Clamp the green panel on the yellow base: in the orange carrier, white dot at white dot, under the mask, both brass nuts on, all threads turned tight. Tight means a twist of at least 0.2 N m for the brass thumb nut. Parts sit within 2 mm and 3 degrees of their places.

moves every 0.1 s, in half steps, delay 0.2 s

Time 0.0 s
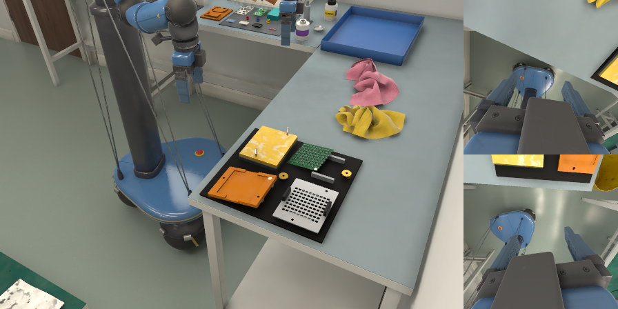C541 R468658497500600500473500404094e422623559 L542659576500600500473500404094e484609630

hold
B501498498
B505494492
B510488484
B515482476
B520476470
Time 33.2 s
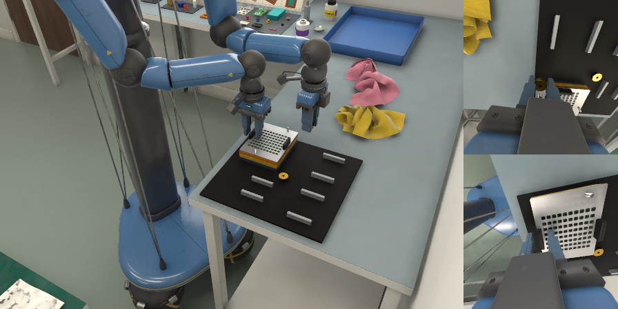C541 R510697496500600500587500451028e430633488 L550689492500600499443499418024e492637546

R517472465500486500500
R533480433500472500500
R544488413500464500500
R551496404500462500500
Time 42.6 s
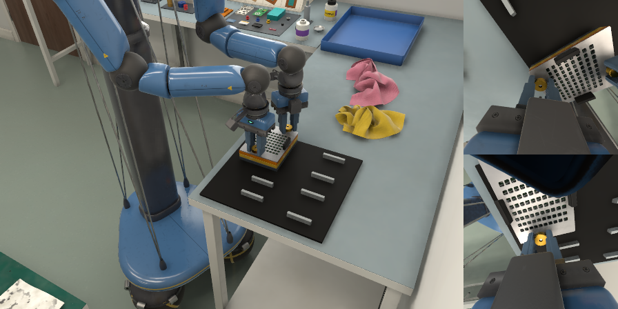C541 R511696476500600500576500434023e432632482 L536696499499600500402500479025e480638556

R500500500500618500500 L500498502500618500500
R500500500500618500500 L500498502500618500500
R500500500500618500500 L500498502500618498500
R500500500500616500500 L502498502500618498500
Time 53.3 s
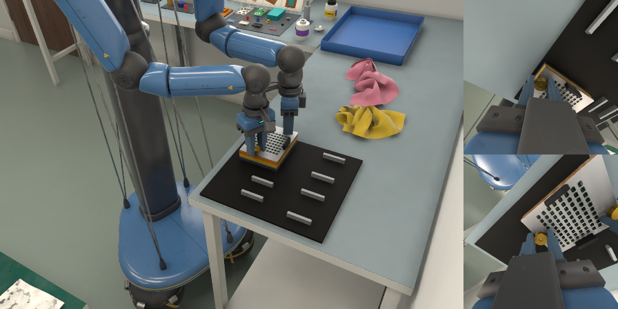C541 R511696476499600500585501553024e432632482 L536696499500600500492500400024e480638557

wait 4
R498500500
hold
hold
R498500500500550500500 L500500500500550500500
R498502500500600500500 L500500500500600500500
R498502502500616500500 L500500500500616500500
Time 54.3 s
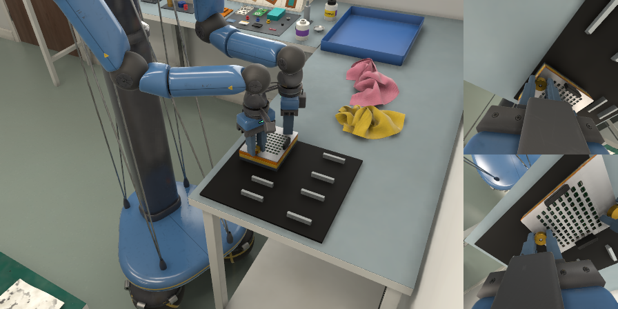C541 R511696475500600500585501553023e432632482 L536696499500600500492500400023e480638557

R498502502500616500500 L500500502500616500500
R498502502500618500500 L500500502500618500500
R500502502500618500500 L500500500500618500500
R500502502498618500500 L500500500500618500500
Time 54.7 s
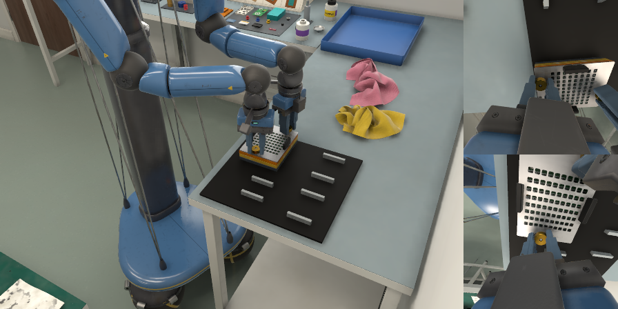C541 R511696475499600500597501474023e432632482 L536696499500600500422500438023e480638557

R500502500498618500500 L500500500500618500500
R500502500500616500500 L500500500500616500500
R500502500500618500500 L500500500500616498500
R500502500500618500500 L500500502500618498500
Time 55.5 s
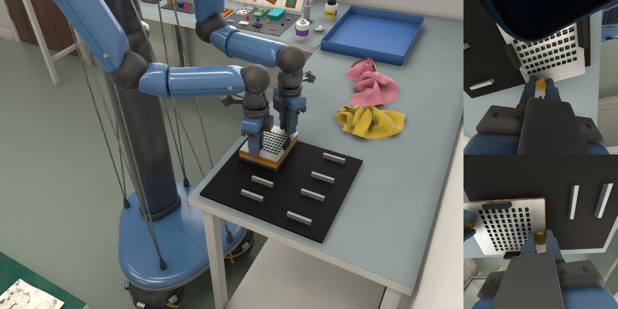C541 R511696476500600501452500412023e432632482 L536696499500600500457500590023e480638556

R500500500500540500500 L500500500500540500500
R500500500500474500500 L500500500500474500500
R500500500500414500500 L500500500500414500500
R500500500500388500500 L500500500500388500500
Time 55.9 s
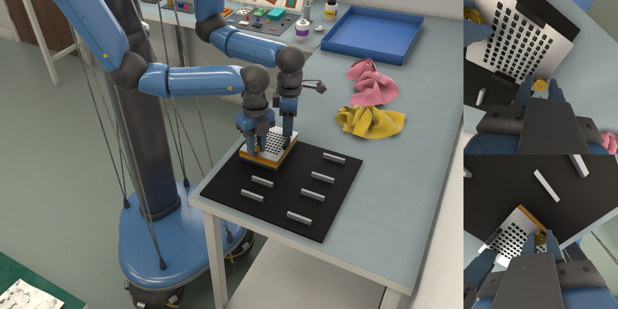C541 R511696476500600501411500455028e431632482 L536696499500600500517500599036e480638557

R500500500500382500500 L500498500500382500500
R500500500500382500500 L500498500500382500500
R500500500500382500500 L500500500500382500500
R500498500500382500500 L500500500500382500500
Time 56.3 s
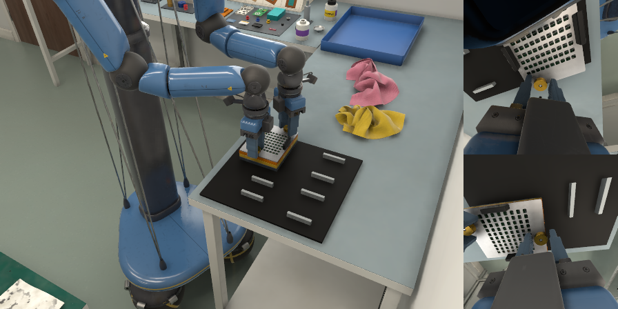C541 R511696476500600501467500406036e432632482 L536696499500600500444500583036e480638557

R500498500500384500500 L500500500500384500500
R500500500500384500500 L500500500500384500500
R500500500500382500500 L500500500500382500500
R500498500500382498500 L500498500500382500500
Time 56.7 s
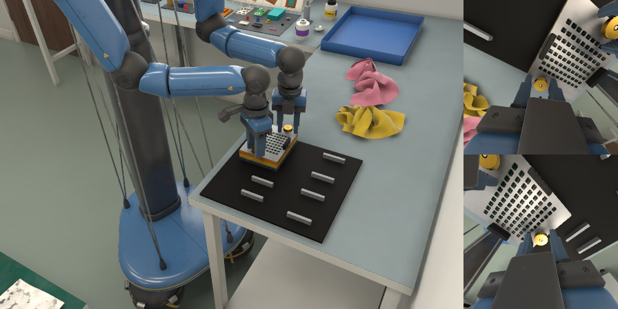C541 R511696476499600500553501415036e432632482 L536696499500600500400500508036e480638556

R500498500500382500500 L500498500500382500500
R498500500500382500500 L498500500500382500500
R500500500500388500464 L498500500500388500464
R500500500500418500500 L500500500500418500500
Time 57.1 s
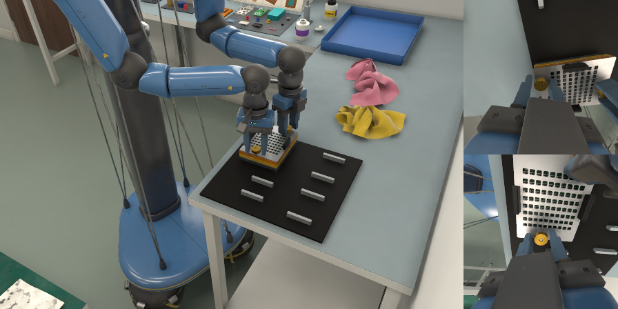C541 R511696476500600500599500489036e432632482 L536696499500600500432500427036e480638556

R500500500500460500500 L500500500500460500500
R500500500500526500500 L500500500500526500500
R498500500500588500500 L500500500500586500500
R498500500500614500500 L500500500500614500500
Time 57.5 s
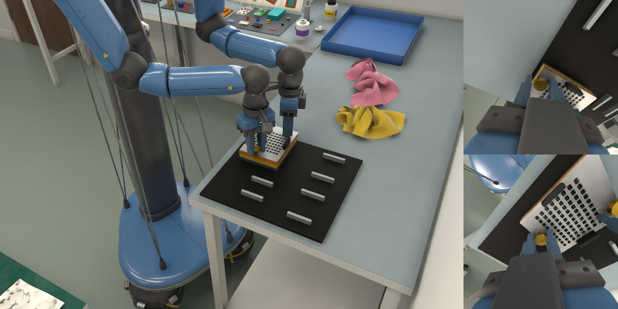C541 R511696476500600500588500548024e432632482 L536696499500600500486500401031e480638556

R498500500500616500500 L500500502500618500500
R498500500500618500500 L500500502500618500500
R498500500500618500500 L500500502500618500500
R498500500500616500500 L500500502500616500500
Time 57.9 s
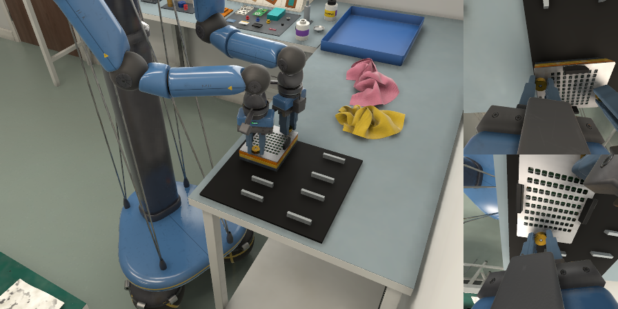C541 R511696476500600500597500474023e432632482 L536696499500600500421500438023e480638556

R498500500500618500500 L500500502500616500500
R498500500500618500500 L500500502500618500500
R498500500500618500500 L500500502500618500500
R500500500500618500500 L500500502500618500500
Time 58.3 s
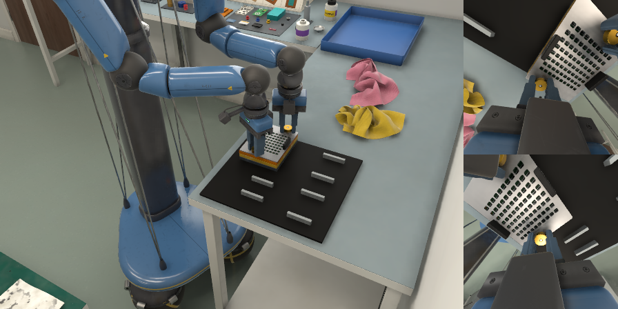C541 R511696476500600500539500408023e432632482 L536697499500600500403500523023e480638557

R500500500500618500500 L500500502500618500500
R500500500500616500500 L500500502500616500500
R500500500500612500513 L500500500500612500513
R500500500500584500500 L500500500500584500500
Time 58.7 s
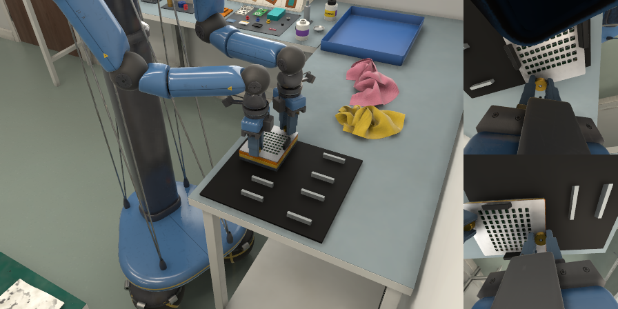C541 R511696476500600500453500412023e432632482 L536697499500600500457500590023e480638557

R500500500500542500500 L500500500500542500500
R500500500500474500500 L500500500500472500500
R498500500500412500500 L500498500500412500500
R500500500500386500500 L500498500500388500500
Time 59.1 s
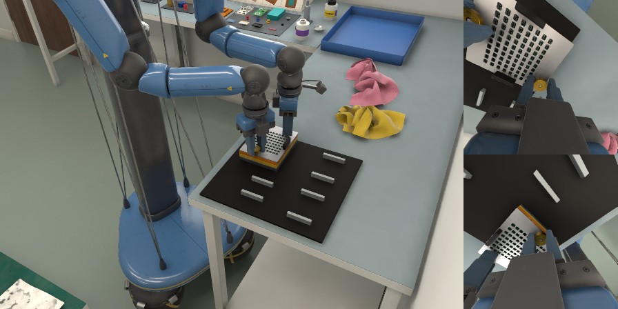C541 R511696476500600500410500455023e432632482 L536697499500600500517500599036e480638557

R500500500500382500500 L500500500500384500500
R500498500500382500500 L500500500500382500500
R500498500500382500500 L500500500500382500500
R500500500500384500500 L500500500500382500500
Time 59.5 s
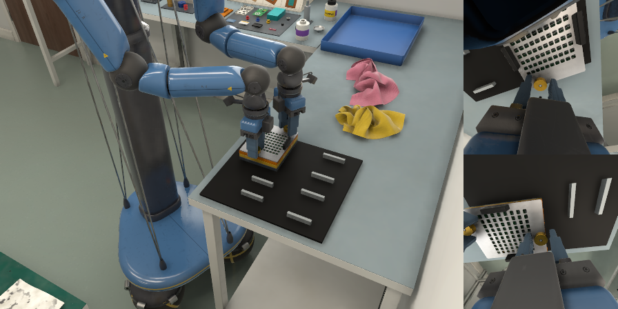C541 R511697476500600500467500406036e432632482 L536697499500600500444500583036e480638557

R500500500500384500500 L500500500500382500500
R500500500500382500500 L500498500500382500500
R500500500500382500500 L500498500500384500500
R500498500500382500500 L500500500500384500500
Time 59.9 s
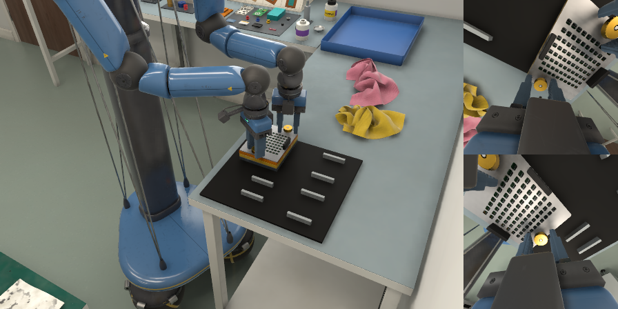C541 R511696476500600500553500415036e432632482 L536697499500600500400500507036e480638557

R500498500500382500500 L500500500500382500500
R500500502500382500500 L500500500500382500500
R500500502500388500464 L500500502498388500464
R500500500500418498500 L498500502498418500500
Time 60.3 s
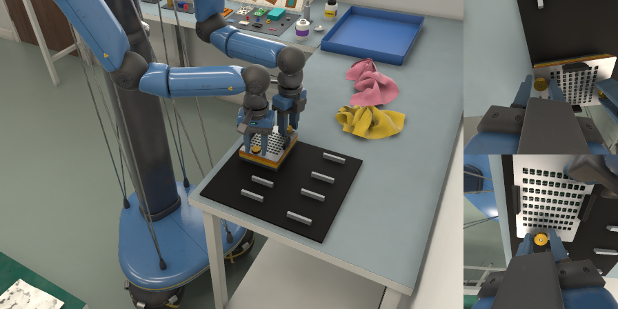C541 R511696475499600500599501489036e432632482 L536697499500600500432500427036e480638556

R500498500500450498500 L498498500500450500500
R498500500500478500500 L500498498500476500500
hold
hold
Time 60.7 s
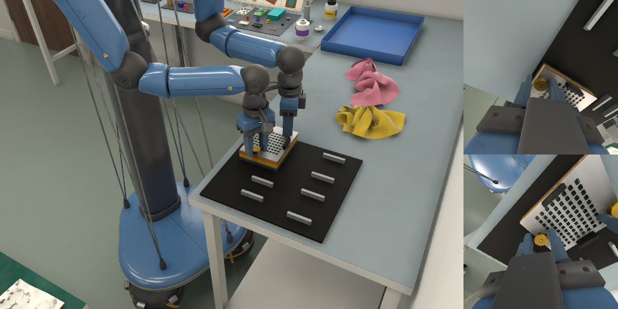C541 R511696476500600500586500550036e431632482 L536697499500600500489500401030e480638557

R500500500500500500500
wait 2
R500500500500550500500 L500500500500550500500
R500500500500600500500 L500500500500600500500
R500500500500616500500 L500500500500616500500
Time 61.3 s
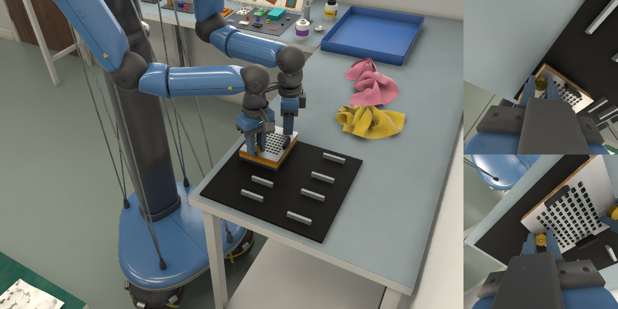C541 R511696476500600500585500553023e432632482 L536696499500600500492500400023e480638557

R500500500500616500500 L500500500500616500500
R498500500500616500500 L500500500500616500500
R498500500500618500500 L500500500500618500500
R498500500500618500500 L500500502500618500500
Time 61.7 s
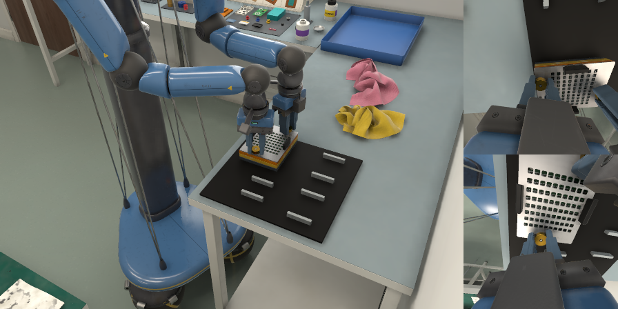C541 R511696476500600500596500474023e432632482 L536696499500600500422500438023e480638557

R498500500500618500500 L500500502500618500500
R498500500500618500500 L500500500500618500500
R498500500500618500500 L500500500500618498500
R498500500500616500500 L500500500500618498500
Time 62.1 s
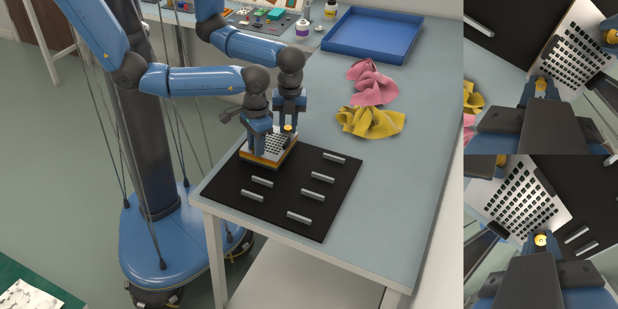C541 R511696476500600500539500408023e432632482 L536697499500600500403500523023e480638557

R498500500500616500500 L500500500500616500500
R498500500500618500500 L500500500500616500500
R498500500500612500513 L500500500500612498513
R498500500500582500500 L500500500500584500500
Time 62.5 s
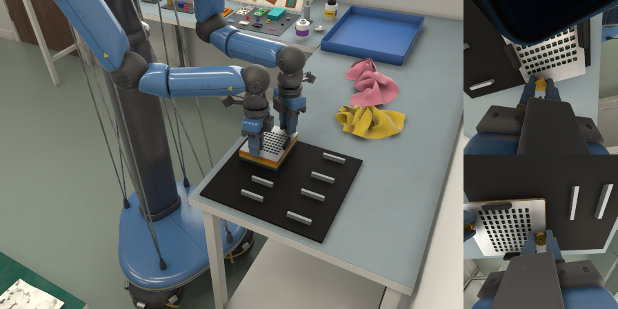C541 R511697476500600500453500412023e432632482 L536697499500600500457500590023e480638556

R498500500500542500500 L500500500500542500500
R498500502500474500500 L500500500500472500500
R500498502500412500500 L500500500500412500500
R500500500500386500500 L500500502500388500500
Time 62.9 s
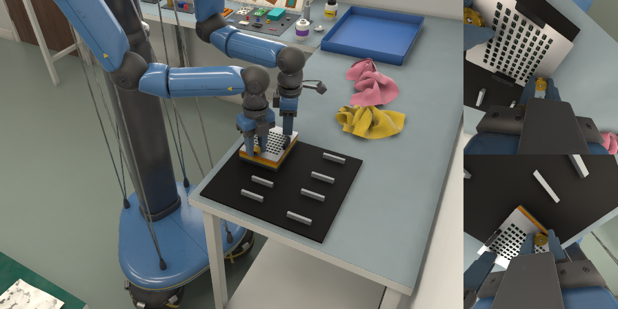C541 R511697476500600500411500455036e432632482 L536697499500600500517500599023e480638557

R502500500500384500500 L500500502500384500500
R500500500500384500500 L500500500500382500500
R500498500500382500500 L500500500500382500500
R500498500500382500500 L500498500500384500500
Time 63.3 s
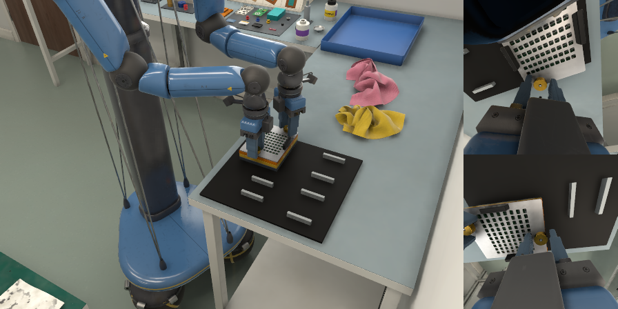C541 R511697476500600500466500406036e432632482 L536697499500600500444500583036e480638557

R500500500500382500500 L498498500500384500500
R500500500500382500500 L498500500500382500500
R500500500500384500500 L500500500500382500500
R500498500500384500500 L500500500500382500500
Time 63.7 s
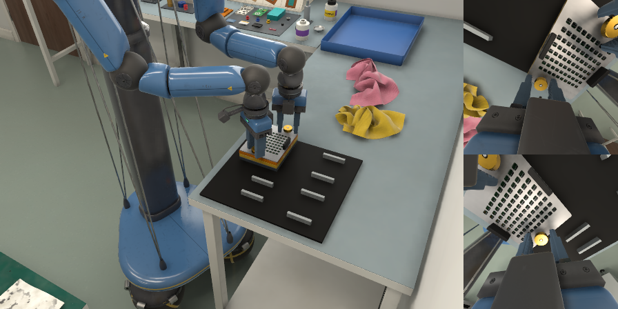C541 R511697476500600500553500415036e432632482 L536697499500600500400500508036e480638557

R500498500500382500500 L500500500500384500500
R500500500500382500500 L500500500500384500500
R500500500500388500464 L500498500500388500464
R500500500500416500500 L500498500500416500500
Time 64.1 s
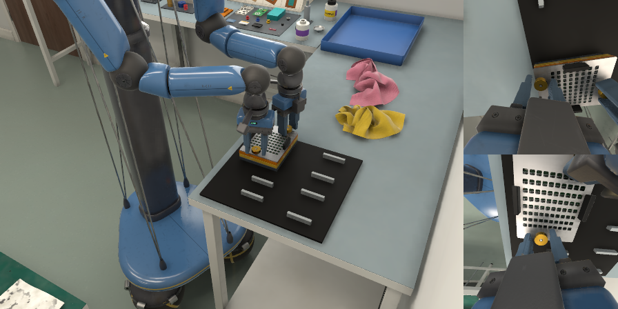C541 R511696476500600500599500489036e432632482 L536697499500600500432500427036e480638557

R500500500500458500500 L500500500500456500500
R500500500500522500500 L500500500500514500500
R500498500500578500500 L500500500500564500500
R498498500500600500500 L500500500500584500500
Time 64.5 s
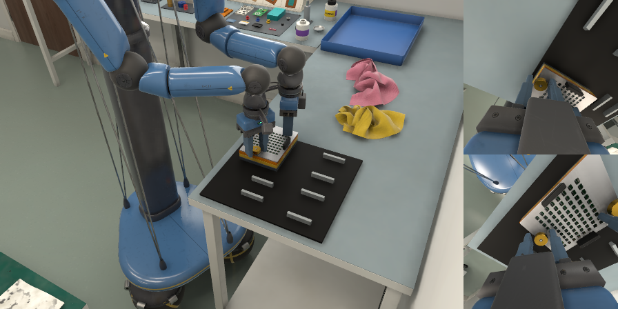C541 R511697476500600500588500548034e432632482 L536697499500600500487500401025e480638557

R498498500500604500500 L500500500500588500500
R498498500500604500500 L500500502500588500500
R500498500500606500500 L500500502500588500500
R500498500500604500500 L500500502500586500500
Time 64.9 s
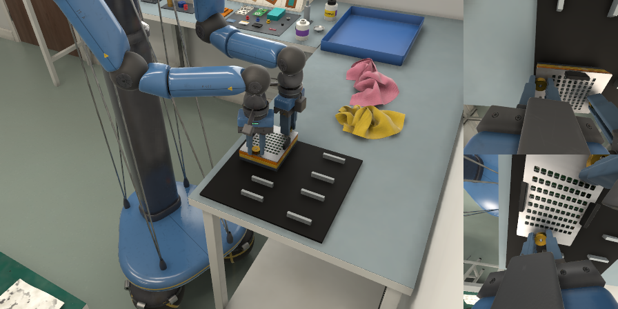C541 R511697476500600500598500482023e432632482 L536697499500600500436500423023e480638557

R500498500500604500500 L500500502500586500500
R498498500500606500500 L500500502500588500500
R498498500500604500500 L500500502500588500500
R498498500500604500500 L500500502500588500500
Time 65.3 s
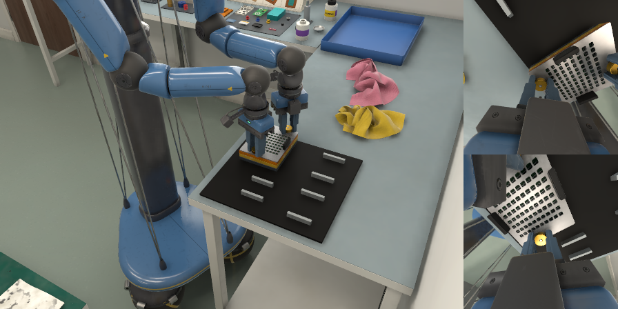C541 R511697476500600500556500417023e432632482 L536697499500600500402500480023e480638557

R500498500500604500500 L500500502500588500500
R500498500500604500500 L500500502500586500500
R500498500500604500500 L500500502500586500500
R500498500500604500500 L500500502500588500500
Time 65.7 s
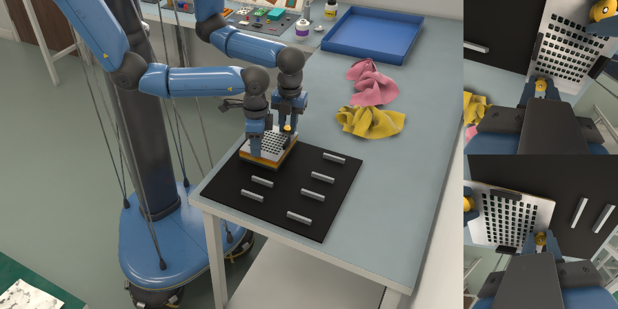C541 R511697476500600501479501402023e432632482 L536697499500600500411500546023e480638557

R500498500500606500500 L500500502500588500500
R500498500500606500500 L500500502500586500500
R500498500500600500500 L500500502500584500500
R500498500500576500500 L502500502500566500500
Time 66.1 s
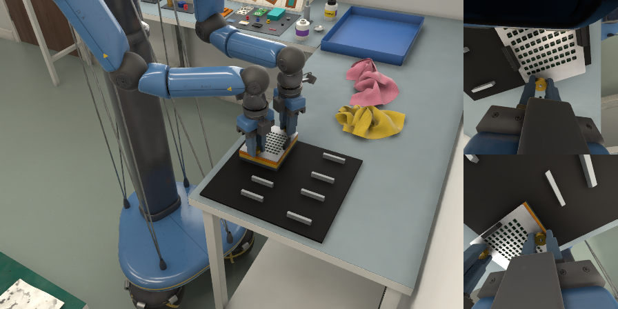C541 R511697476500600500415501447023e431632482 L536697499500600500459500591023e480638557

R498498500500550500500 L502500502500544500500
R498498500500526500500 L502500500500522500500
R500500500500510500500
hold
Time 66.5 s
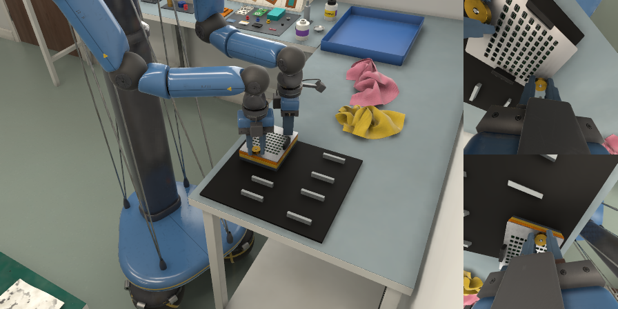C541 R511697476501600500400501501024e431632482 L536697499500600500508500600023e480638557

hold
L502500500500544500500
L502500500500584498500
L502500500500576498500
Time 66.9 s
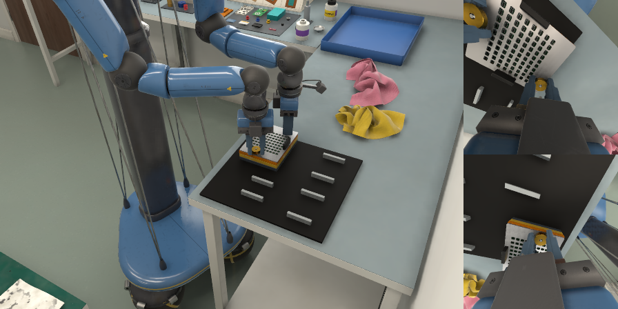C541 R511697476501600500400501504024e431632482 L536697499500600500511500599023e480638557

L500500500500548500500
L500500500500524500500
L500500500500510500500
hold
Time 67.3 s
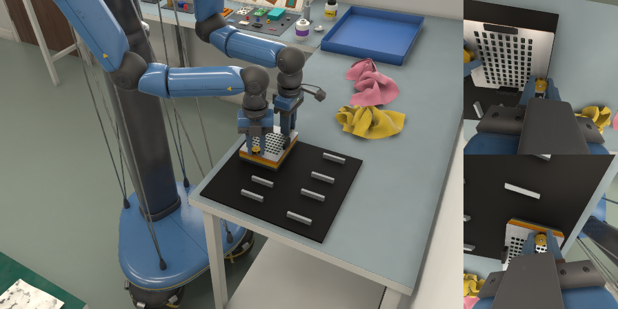C541 R511697476501600500400501504024e431632482 L536697499500600500557500582023e480638557

hold
R500500500500502500518 L500500500500502500519
hold
hold
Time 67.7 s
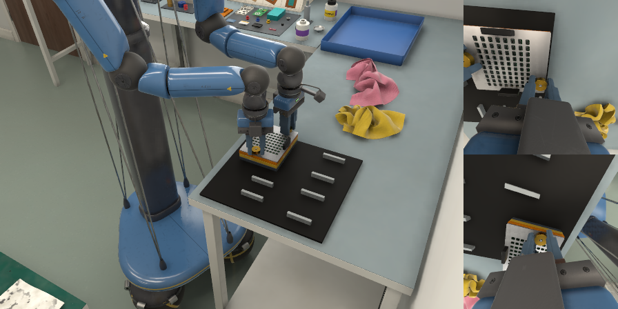C541 R511697476501600500400501504024e431632482 L536697499500600500559500580023e480638557

L500500500500502500500
hold
hold
R498488500 L500492500
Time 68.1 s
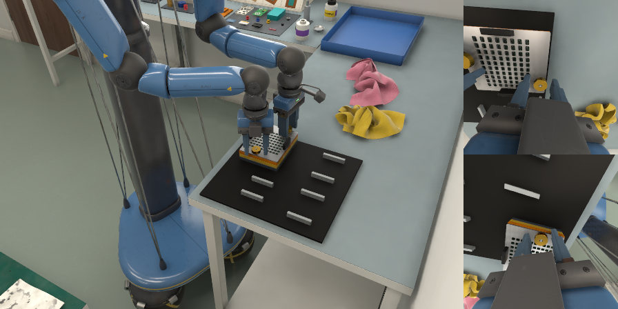C541 R511697476500600500400500505042e431632482 L536697499500600500560500580042e480638557

R496468499 L500480502
R476460485 L510466511500486500500
R440464464 L524458527500464500500
R427476456 L536466541500446500500
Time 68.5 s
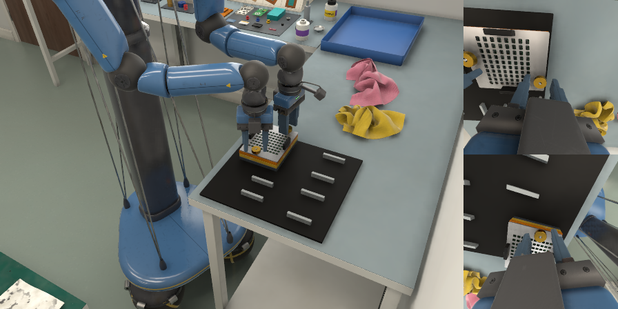C541 R510692475501600500400501505042e431632482 L536694500500600500559500581042e480638557

R438490462 L544482552500434500500
R462498477 L541496549500440500500
R487500492 L531500532502458500500
L519502518502476500500
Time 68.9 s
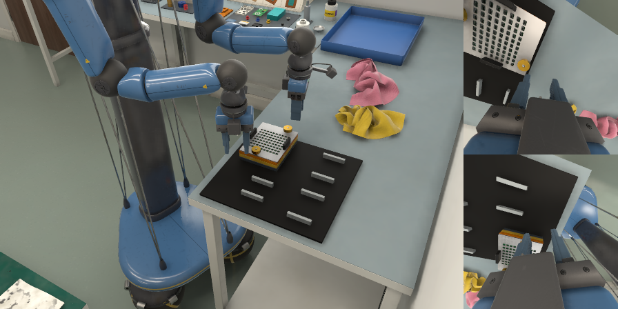C541 R497688467501600500400501505042e419636481 L544688509500600499520501598042e480638556

hold
hold
hold
hold
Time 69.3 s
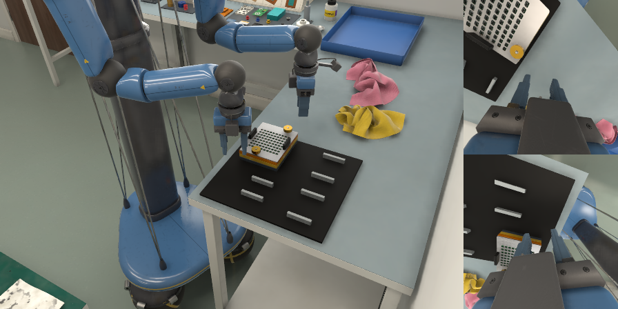C541 R496688466500600500400500505042e418636482 L548688513500600500505500600042e481638556

hold
R500500500
hold
hold
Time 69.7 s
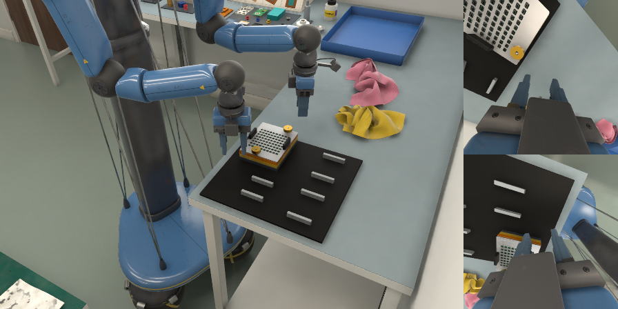C541 R496688466501600500400501505042e418636481 L547688512500600500505500600042e481638556

hold
hold
hold
hold
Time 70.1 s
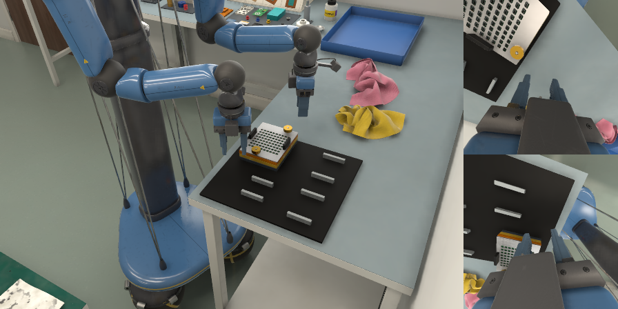C541 R496688466501600500400501505042e418636481 L547688512500600500506500600042e481638556

hold
hold
hold
hold
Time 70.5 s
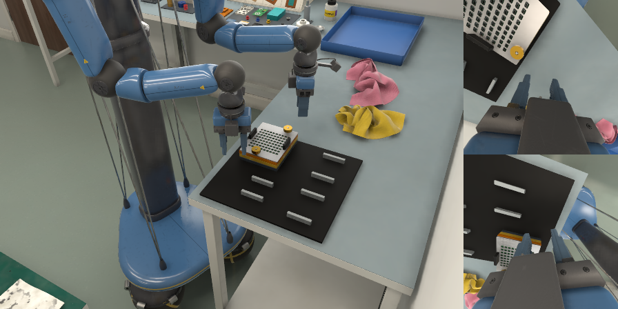C541 R496688466501600500400500505042e417636481 L547688512500600500506500600042e481638556

done
